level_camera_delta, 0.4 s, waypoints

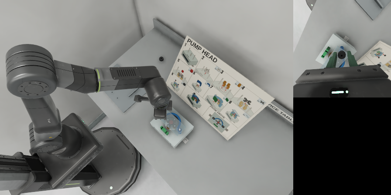R -51 811 261, -1 100 0, 8 0 100, 34. Camera 941, -14 91 38, 99 15 0

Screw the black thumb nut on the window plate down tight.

R500500499500477500480
